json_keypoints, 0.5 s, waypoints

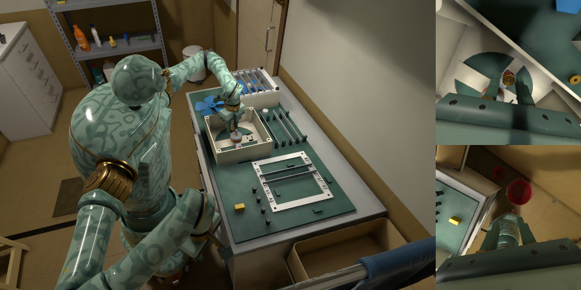R 390 -339 995, 0 0 -100, -41 -91 0, 38. L 406 272 868, 0 1 -100, 69 73 0, 32. Base. Camera 488 -575 1659, -12 67 -73, 99 14 -4
{"right": {"points": [390.0, -339.0, 1115.5, 402.2, -313.1, 995.4, 378.8, -365.9, 995.5]}, "left": {"points": [405.5, 271.5, 987.6, 423.3, 290.9, 867.7, 387.8, 253.5, 867.5]}, "base": [0.0, 0.0, 0.000]}

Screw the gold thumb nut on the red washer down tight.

{"right": {"points": [390.5, -339.6, 1115.6, 402.7, -313.7, 995.5, 379.2, -366.5, 995.6]}, "left": {"points": [406.6, 271.7, 988.7, 396.7, 296.2, 868.8, 414.8, 247.9, 868.5]}, "base": [0.6, 0.3, 0.000]}
